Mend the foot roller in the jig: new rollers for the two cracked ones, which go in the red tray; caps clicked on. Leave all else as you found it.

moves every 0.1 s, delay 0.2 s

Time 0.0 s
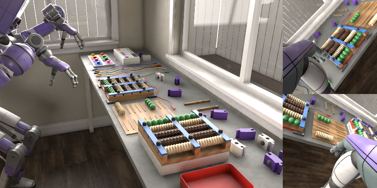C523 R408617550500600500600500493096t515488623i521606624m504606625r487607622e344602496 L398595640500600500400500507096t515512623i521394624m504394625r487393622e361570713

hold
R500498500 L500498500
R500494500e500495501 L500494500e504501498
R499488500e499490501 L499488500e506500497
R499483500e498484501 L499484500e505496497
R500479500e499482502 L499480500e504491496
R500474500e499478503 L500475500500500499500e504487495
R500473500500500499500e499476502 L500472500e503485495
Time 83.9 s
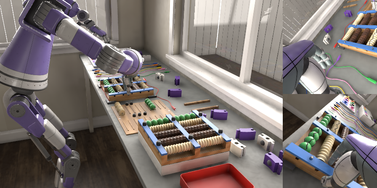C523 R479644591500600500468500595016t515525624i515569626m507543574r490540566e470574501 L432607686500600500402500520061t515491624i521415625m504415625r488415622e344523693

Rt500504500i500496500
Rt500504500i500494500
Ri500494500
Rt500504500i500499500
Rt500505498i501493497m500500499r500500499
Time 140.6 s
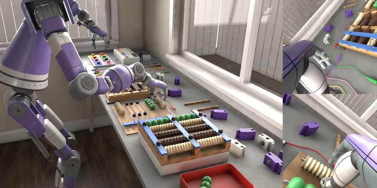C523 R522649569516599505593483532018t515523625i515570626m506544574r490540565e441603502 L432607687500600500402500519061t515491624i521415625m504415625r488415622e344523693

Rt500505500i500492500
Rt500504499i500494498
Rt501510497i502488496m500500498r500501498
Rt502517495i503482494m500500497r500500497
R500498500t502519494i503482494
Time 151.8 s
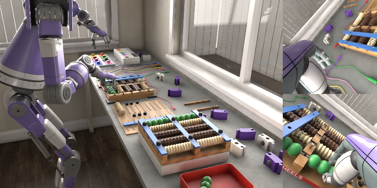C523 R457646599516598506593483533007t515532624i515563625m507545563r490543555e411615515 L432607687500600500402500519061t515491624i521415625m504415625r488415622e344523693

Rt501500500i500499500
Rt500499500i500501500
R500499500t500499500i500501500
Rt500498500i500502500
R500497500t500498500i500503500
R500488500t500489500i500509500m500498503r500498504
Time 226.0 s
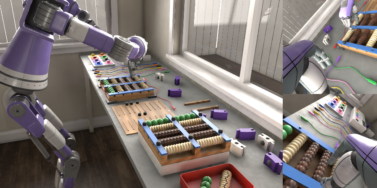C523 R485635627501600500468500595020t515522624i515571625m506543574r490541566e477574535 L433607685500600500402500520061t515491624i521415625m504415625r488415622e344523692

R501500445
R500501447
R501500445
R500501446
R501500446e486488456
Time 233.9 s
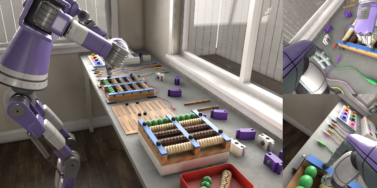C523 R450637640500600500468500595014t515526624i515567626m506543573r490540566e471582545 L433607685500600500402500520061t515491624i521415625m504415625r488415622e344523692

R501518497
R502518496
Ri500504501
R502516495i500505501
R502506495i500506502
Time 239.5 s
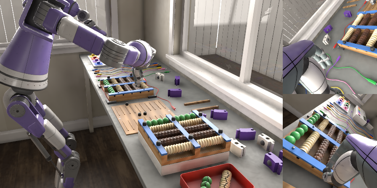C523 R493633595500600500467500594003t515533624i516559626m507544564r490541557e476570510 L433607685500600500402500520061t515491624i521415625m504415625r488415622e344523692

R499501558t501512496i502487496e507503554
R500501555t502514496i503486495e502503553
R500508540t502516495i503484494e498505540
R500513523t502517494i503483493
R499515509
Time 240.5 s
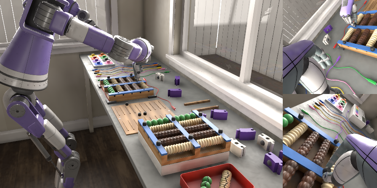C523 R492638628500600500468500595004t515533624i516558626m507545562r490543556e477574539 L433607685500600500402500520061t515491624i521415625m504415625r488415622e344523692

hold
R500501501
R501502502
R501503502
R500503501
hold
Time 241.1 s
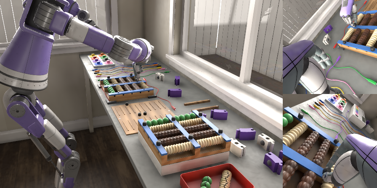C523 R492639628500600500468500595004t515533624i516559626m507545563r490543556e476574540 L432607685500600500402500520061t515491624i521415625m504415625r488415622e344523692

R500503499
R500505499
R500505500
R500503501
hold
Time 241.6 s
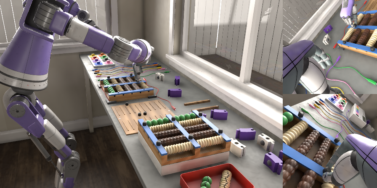C523 R492641628500600500467500595004t515533624i516559626m507545563r490543556e476575540 L432607685500600500402500520061t515491624i521415625m504415625r488415622e344523692

Rt502509498i502491497
Rt502511497i502490496
Rt501509497i501492497
Rt500503499i500498499
R500500500500501500500t500499500i500501501
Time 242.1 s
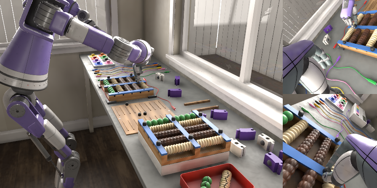C523 R492641628500600500468500595004t516532624i516558625m507545563r490543556e476575541 L432607685500600500402500520061t515491624i521415625m504415625r488415622e344523692

Rt500499500i500502500
R500500500t500498500i499502500
Rt500498500i499503500
Rt500495500i499507500m500499501r500499501
R500499500t500495500i500507500m500500502r500499505
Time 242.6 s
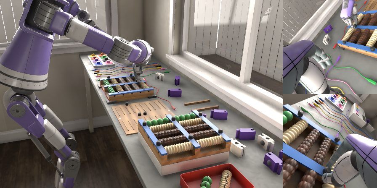C523 R492641628500600500468500595008t515530624i516560626m507545564r490543556e476575540 L433607685500600500402500520061t515491624i521415625m504415625r488415622e344523692

R500497500t500497500m500498505r500498506
R500491500i500502500m500497505r500498506
R501486498500499500500m499499506r500499505
R504488489
R506494481t500501500m500501504r500500502
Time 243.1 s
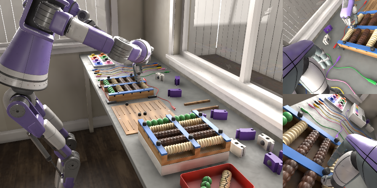C523 R492639628500600500468500595014t515526624i515567626m507542569r490540563e477574539 L433607685500600500402500520061t515491624i521415625m504415625r488415622e344523692

R505503485r500500501
R502508494m500500502
R500512500
R500515499
R500517498
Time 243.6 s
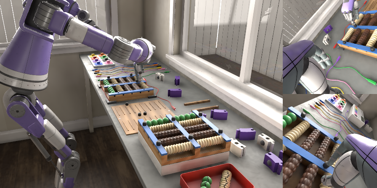C523 R494637623500600501468499595013t515526624i516566625m506543573r490540566e477574535 L432607685500600500402500520061t515491624i521415625m504415625r488415622e344523692

R500517497i499504501
R501517496i499506502
R501515495i498508502
R501505495i498509503e503495499
R501496495i498510503
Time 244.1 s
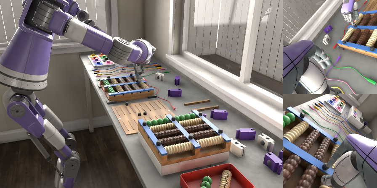C523 R494638624500600503467497595011t515526624i516562624m506543574r490540566e476575535 L432607685500600500402500520061t515491624i521415625m504415625r488415622e344523692

R501494498
Ri499505501
R499498501i501498499
Ri501496499
R499500498t500498500i501497499
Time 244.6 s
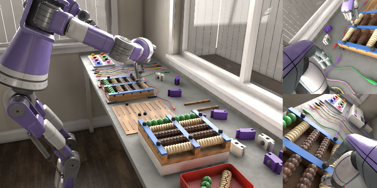C523 R494636623500600500468500595016t515527624i514572627m506543574r490540566e478572534 L433607685500600500402500520061t515491624i521415625m504415625r488415622e344523692

R497500490t500496500i500502500
R494500479
R491500465
R488500455
R486499452
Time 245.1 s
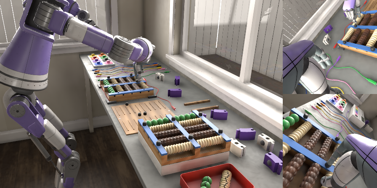C523 R492636617500600500468500595019t515523624i515571626m506543574r490540566e478572525 L433607685500600500402500520061t515491624i521415625m504415625r488415622e344523692

R485499451
R485499450e488491451
R485500451e486489454
R486500450e482488455
R486503451
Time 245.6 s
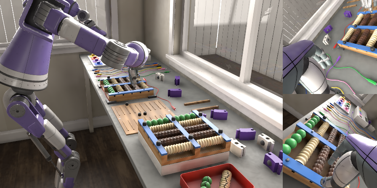C523 R486636592501600500468500595020t515523624i515571626m506543574r490540566e472569500 L432607685500600500402500520061t515491624i521415625m504415625r488415622e344523692

R488513459
R490525468
R494527482
R498521493
R500511499
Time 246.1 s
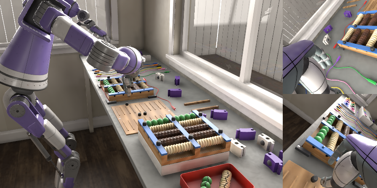C523 R480642571500600500468500595020t515523624i515571626m506543574r490540566e464568486 L432607685500600500402500520061t515491624i521415625m504415625r488415622e344523692

hold
hold
hold
R501508502t500506500i500493500
R501516503
R500517502t500506500i500493500
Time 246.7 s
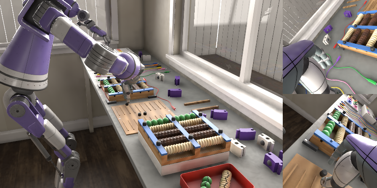C523 R480646571500600500468500595019t515523624i515571626m506543574r490540566e464570487 L432607685500600500402500520061t515491624i521415625m504415625r488415622e344523692

R501511501t500505500i500493500
R500505500t500504500i501493500
R500502500t500504500i501493500
Rt500505500i501493500
Rt500503499i500495498
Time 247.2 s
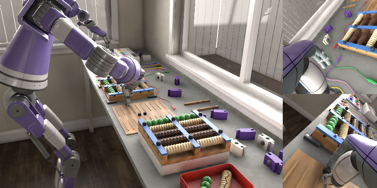C523 R480652571500600500468500595005t515531625i516559626m506543574r490540566e463573489 L432607685500600500402500520061t515491624i521415625m504415625r488415622e344523692

Rt501510497i502489496m500500499r500500498
Rt502517494i503484493m500500497r500500497
Rt502518494i503483493
R500499500m500500497r500500497
R500490499m500500497r500500497
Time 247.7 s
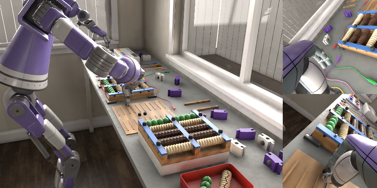C523 R480652571500600500468500595003t515533624i517557626m506543572r490540563e463573489 L432607685500600500402500520061t515491624i521415625m504415625r488415622e344523692

R500477500m500500497
R499462503m500500497r500500497e504481491
R497455508e506479493
R489463523m500500497r500501497
R482479538
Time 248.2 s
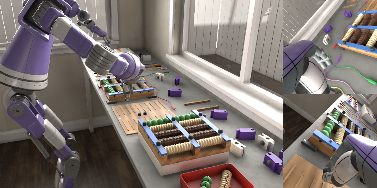C523 R479641572500600500468500595003t515533624i516557626m506543568r490540559e465566486 L433607685500600500402500520061t515491624i521415625m504415625r488415622e344523692

R476491549
R476497552m500501498r500501499
R475500553
R476500552e513514545
R476501551m500501498r499501499e511512546
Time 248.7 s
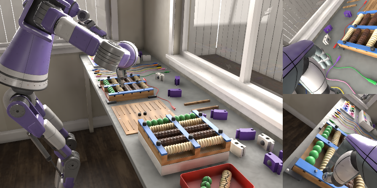C523 R469633593500600500467500595003t515533624i516557626m506544564r490542557e472571502 L433607685500600500402500520061t515491624i521415625m504415625r488415622e344523692

R478502547
R482508535
R490513519
R496514508
R499510502
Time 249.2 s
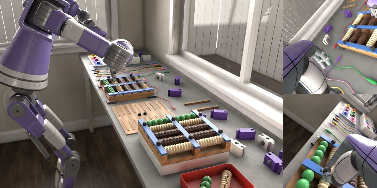C523 R458636616500600499468501595004t515533624i516557626m506545562r489543556e474578521 L432607685500600500402500520061t515491624i521415625m504415625r488415622e344523692

R500505500
hold
hold
R501501500
R502502501
R501503501
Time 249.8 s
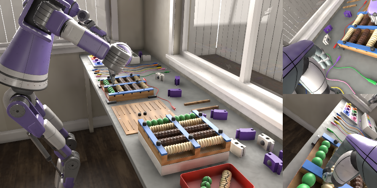C523 R458638616500600500468500595004t515533624i516557626m506545562r489543556e473579521 L432607685500600500402500520061t515491624i521415625m504415625r488415622e344523692

hold
R500502499
R501503500
R501504500
R500504500
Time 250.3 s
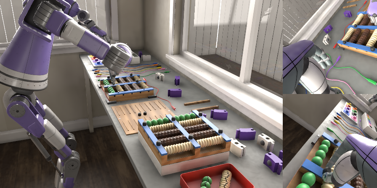C523 R458640616500600500468500595004t515533624i516557626m506545562r489543556e473580522 L432607685500600500402500520061t515491624i521415625m504415625r488415622e344523692

hold
hold
hold
R500500500500501500500t501509497i501492497
Rt499500500i500499500
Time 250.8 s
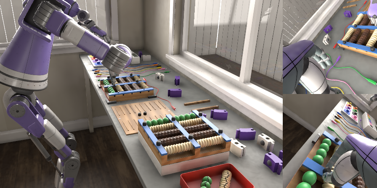C523 R458641616500600500468500595004t515532624i516557626m506545562r489543556e473580522 L432607685500600500402500520061t515491624i521415625m504415625r488415622e344523692

Rt500499500i500501500
Rt500498500i500501500
Rt500498500i500502500
Rt500498500i499502500
R500499500t500494500i499509499m500499504r500499504
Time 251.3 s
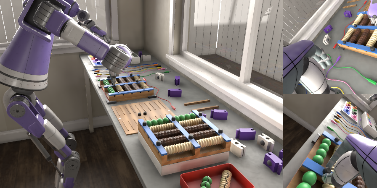C523 R458641616500600500468500595007t515530624i516559626m506545562r489543556e473580522 L432607685500600500402500520061t515491624i521415625m504415625r488415622e344523692

R500498500t500496500m500500505r501498506
R500492500t500498500i499506500m500497506r501498508
R500487498500499500500i500502500m500499506
R504488489m500501504r500500504
R507494481m500501504r500500502
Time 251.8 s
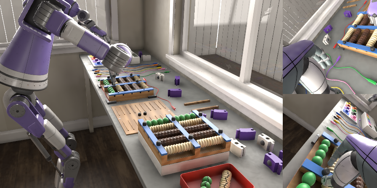C523 R458638616500600500468500595015t515526624i515568625m507543569r490540563e473579521 L432607685500600500402500520061t515491624i521415625m504415625r488415622e344523692

R505502484
R501508494m500499503r500500501
R500512500
R501514500
R501516498i499502501
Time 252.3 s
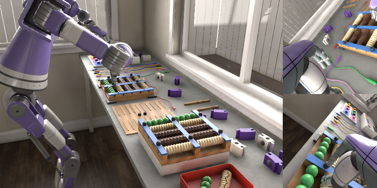C523 R460638611500600501468499595014t515526624i516566624m507543574r490540566e473578516 L432607685500600500402500520061t515491624i521415625m504415625r488415622e344523692

R501516497i499504502
R501516496i499505503
R501514495i498507503
R502505495i498508503
R502496495i498509503
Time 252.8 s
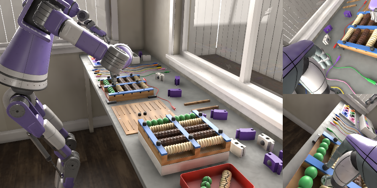C523 R460638612499600503467497594012t515526624i516562624m507543574r490541566e473579516 L432607685500600500402500520061t515491624i521415625m504415625r488415622e344523692

R501495497i499508502
R500496500
Ri500498499
Ri501496499
R502500499t500499500i500498499
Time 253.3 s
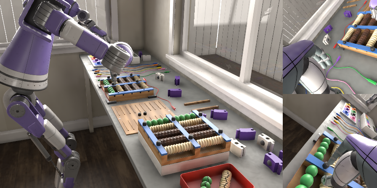C523 R460636611500600500468500595016t515526624i514571626m507543574r490541566e473578516 L433607685500600500402500520061t515491624i521415625m504415625r488415622e344523692

R507500491t500496500i500502500
R513499480i500503500e500490482
R519499467e498486471
R525500458e495484464
R528500454
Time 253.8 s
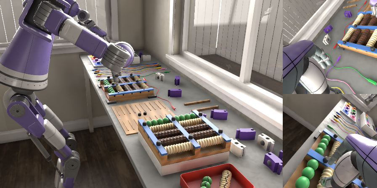C523 R465636604500600500467500595020t515522624i515571626m507543574r490541566e473574509 L433607685500600500402500520061t515491624i521415625m504415625r488415622e344523692

R529499455
R529500453
R528500453
R529500453
R529499454
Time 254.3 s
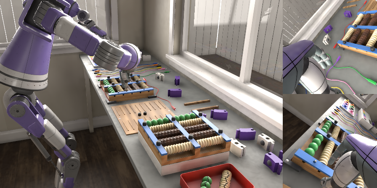C523 R480636580500600500468500595020t515522624i515571626m507543574r490541566e468567491 L433607685500600500402500520061t515491624i521415625m504415625r488415622e344523692

R529500453
R528500454e491489483
R528500454e492490486
R528502454e494493490
R525512460
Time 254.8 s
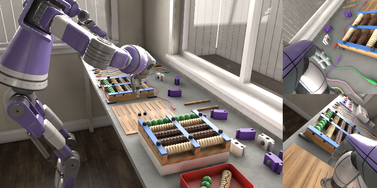C523 R494635557500600500468500595020t515522624i515571626m507543574r490541566e463562481 L432607685500600500402500520061t515491624i521415625m504415625r488415622e344523692

R519524469
R511527482
R505521493
R501512499
R500504501
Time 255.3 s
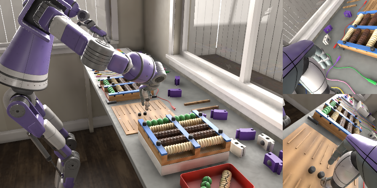C523 R503645543500600500467500595020t515522624i515571626m507543574r490541566e462565482 L433607685500600500402500520061t515491624i521415625m504415625r488415622e344523692

hold
hold
R500508502t500504500i500496500
R500516503t500506500i500494500
R499517503i500494500
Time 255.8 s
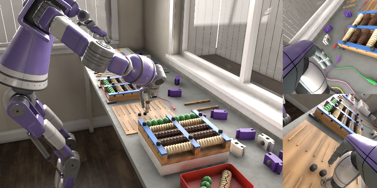C523 R503647544500600500468500595019t515523624i515571626m507543574r490541566e462566483 L432607685500600500402500520061t515491624i521415625m504415625r488415622e344523692

R500511501t500505500i500493500
R500506500t500504500i500493500
Rt500504500i500493500
Rt500504500i501493500
Rt500504500i501492499
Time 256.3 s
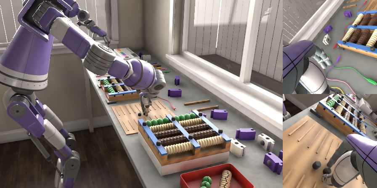C523 R503652544500600500467500595007t515530624i515561626m507543574r490541566e462569485 L432607685500600500402500520061t515491624i521415625m504415625r488415622e344523692

Rt500501500i501495499
Rt501507498i502490497m500500499r500500499
Rt502514495i503485494m500500497r500500497
R500500499t502519493i503482492
R500491499i503483493m500500497r500500497
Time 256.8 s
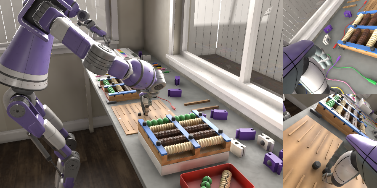C523 R503652544500600500468500595004t515532624i516557626m507543573r490541565e462569485 L432607685500600500402500520061t515491624i521415625m504415625r488415622e344523692

R500480500i503482493m500500497r500500497
R501465502m500500497e500481489
R500458505t502517495m500500497r500500497e500478489
R500463520
R499474536m500500497r500501497
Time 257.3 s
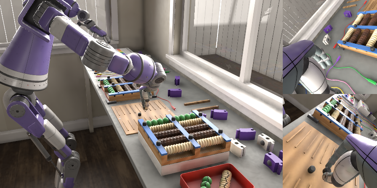C523 R503640545500600500468500595002t515533624i517557626m507544568r490541560e462563481 L432607685500600500402500520061t515491624i521415625m504415625r488415622e344523692

R499488549
R500495553m500500497r500501498
R500500554e520508532
R500500554t503518494m500501498r500501499e519506534
R500500553e517506535
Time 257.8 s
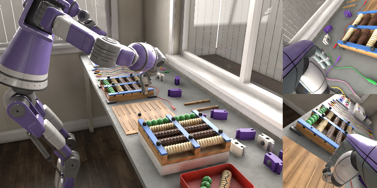C523 R502633568500600500467500595003t515532624i517557626m507544564r490542557e470564492 L432607685500600500402500520061t515491624i521415625m504415625r488415622e344523692

R499500554
R499501552
R500502547
R500508532
R500513516
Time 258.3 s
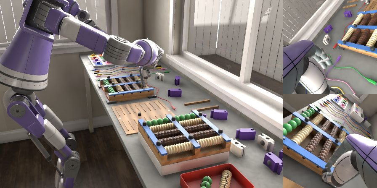C523 R502633595500600500467500595003t516532624i517557626m507545563r490543556e477568511 L433607685500600500402500520061t515491624i521415625m504415625r488415622e344523692

R500514505
R500509501
R500505500
hold
hold
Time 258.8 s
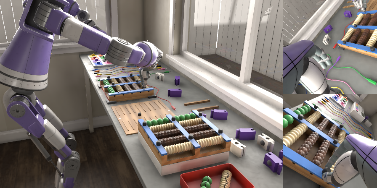C523 R502638599500600500467500595003t516532624i517557626m507545563r490543556e477571516 L433607685500600500402500520061t515491624i521415625m504415625r488415622e344523692

hold
R501501501
R501502502
hold
R500502500
R500503500t504518494r500501499
R500503500
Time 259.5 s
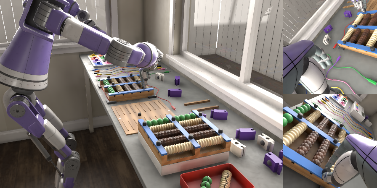C523 R502639599500600500468500595003t516532624i517557626m507545563r490543556e477572517 L433607685500600500402500520061t515491624i521415625m504415625r488415622e344523692

R500503501
R500504500
hold
hold
hold
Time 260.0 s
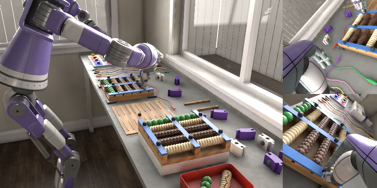C523 R502641599500600500468500595003t518532624i517557626m507545563r490544556e476572517 L433607685500600500402500520061t515491624i521415625m504415625r488415622e344523692

R500500500500501500500t500509497i500491497
Rt499500500i500499500
Rt500499500i500501500
Rt500498500i501501500
Rt500498500i500502500
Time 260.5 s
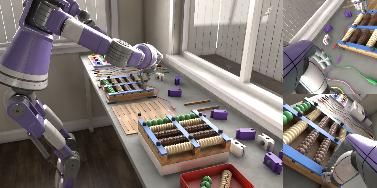C523 R502641599500600500468500595005t517531625i517558626m507545563r490544556e476572517 L432607685500600500402500520061t515491624i521415625m504415625r488415622e344523692

Rt500498500i500502500
R500499500t499494500i499509499m500500502r500498504
R500497500t499496500i499508499m500499507r500497506
R500492500t498498500m500500506r500498507e503493498
R500487498500499500500i499502500m500500506r500499506
